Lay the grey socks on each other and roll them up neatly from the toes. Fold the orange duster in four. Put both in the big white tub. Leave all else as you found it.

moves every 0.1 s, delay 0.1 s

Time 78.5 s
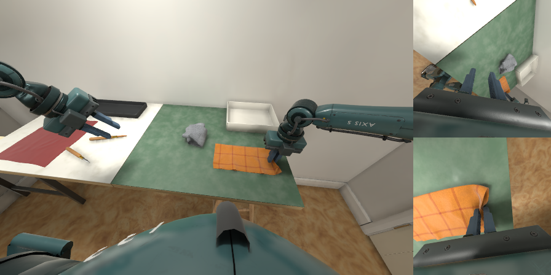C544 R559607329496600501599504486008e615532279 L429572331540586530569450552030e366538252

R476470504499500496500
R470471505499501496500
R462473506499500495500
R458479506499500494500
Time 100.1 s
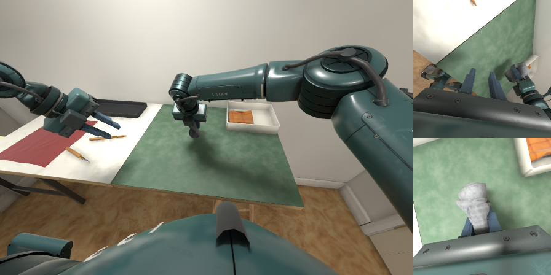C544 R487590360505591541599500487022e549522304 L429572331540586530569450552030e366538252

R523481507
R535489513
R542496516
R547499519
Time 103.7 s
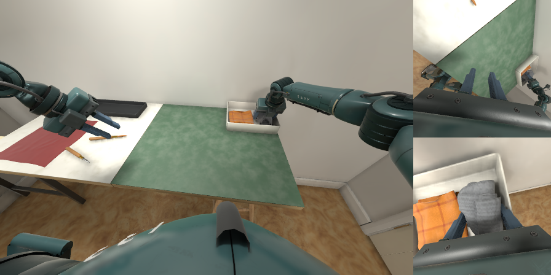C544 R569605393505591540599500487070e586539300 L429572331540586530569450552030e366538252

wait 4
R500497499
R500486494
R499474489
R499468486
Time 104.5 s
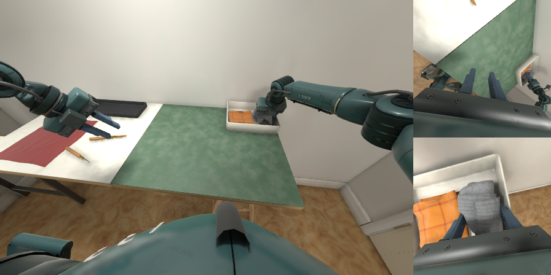C544 R569601392505591540599500487070e590535299 L429572331540586530569450552030e366538252

R498469485
R499471483
R500473480
R503476472e523479481
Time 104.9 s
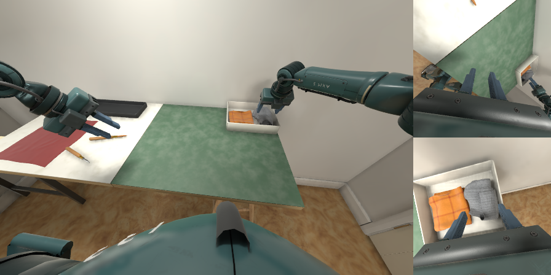C544 R569590386506591540599500487070e595529295 L429572331540586530569450552030e366538252

R506479464e528479475
R509484456e533484469
R511488451e534488465
R512490449e533491462
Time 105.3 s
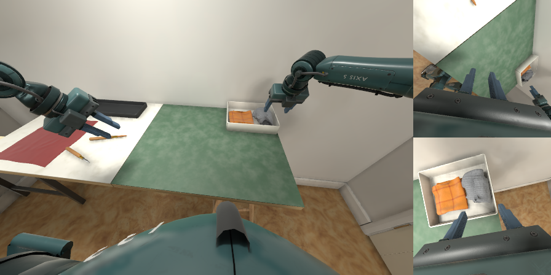C544 R571581371506591541599500487070e607521285 L429572331540586530569450552030e366538252

R511489449e530495462
R511490450e528498461
R512490450e526502460
R512490449e524504458
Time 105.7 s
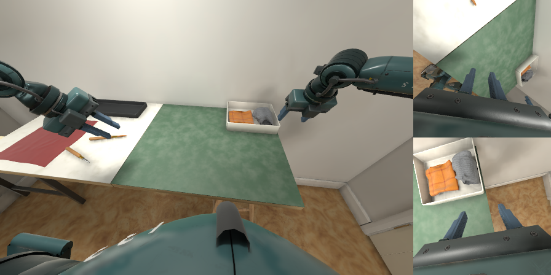C544 R577575347506591541599500487070e622518264 L429572331540586530569450552030e366538252

R511490452500500501500e520506459
R507494471
R502499490499500500500
hold
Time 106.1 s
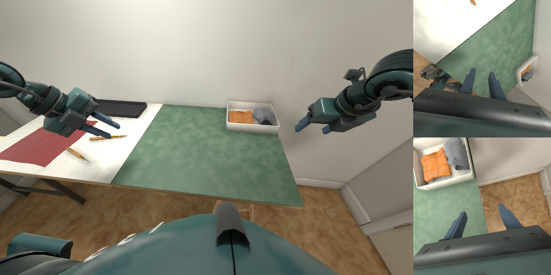C544 R580572331505591541599500487070e628520253 L429572331540586530569450552030e366538252

R500500500
hold
hold
hold
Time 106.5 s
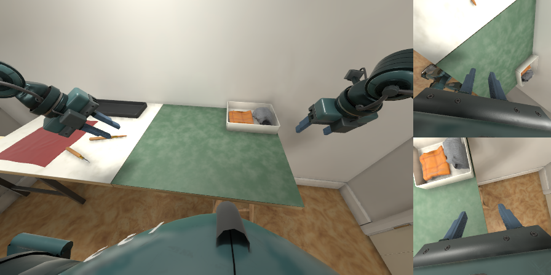C544 R580572331505591540599500487070e628520253 L429572331540586530569450552030e366538252

hold
hold
hold
hold
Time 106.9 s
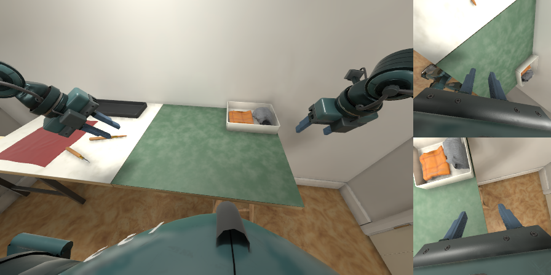C544 R580572331505591540599500487070e628520253 L429572331540586530569450552030e366538252

hold
hold
hold
hold
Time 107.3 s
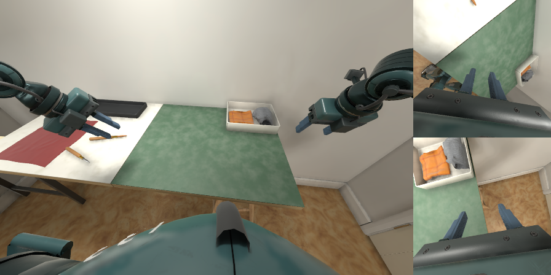C544 R580572331505591540599500487070e628520253 L429572331540586530569450552030e366538252

done
